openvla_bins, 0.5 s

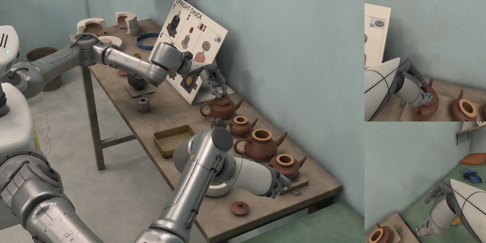R 215 135 1100, 46 21 86, 80 31 -51, 37, tips 13 14 134, 16 87 136, 7 47 80, -11 43 71. L 134 -97 1581, 54 84 4, -63 44 -63, 5, tips 16 -35 134, 17 -65 136, 7 -47 71, -11 -45 64. Base. Camera 1766, -3 -83 -56

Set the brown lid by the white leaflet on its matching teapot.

128 128 128 128 128 128 92 128 128 128 128 128 128 128 128 128 128 128 128 110 95 120 128 126 125 54 127 137 128 128 118 128 128 128 133 128 129 133 128 128 128
